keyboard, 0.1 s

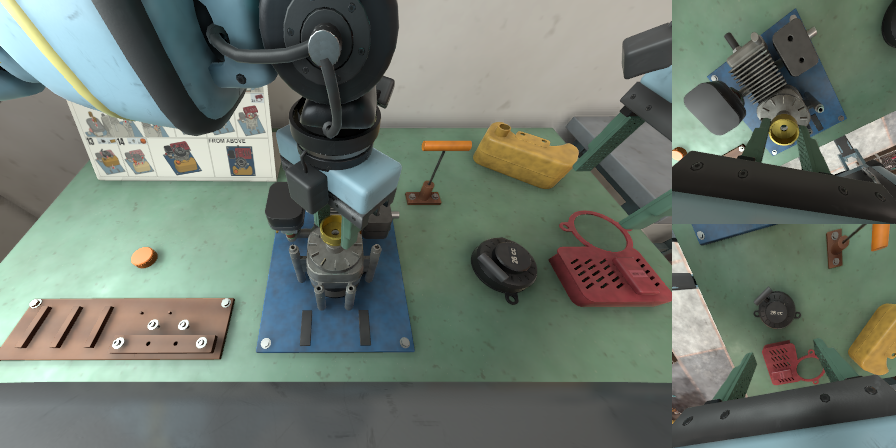R 320 210 201, 0 100 0, -2 0 100, 80. L -1 255 177, 0 100 0, 71 0 -71, 37. Base. Head 0 54. Camera 398, 0 81 58, 100 0 0

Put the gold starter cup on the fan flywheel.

L> f1 x36
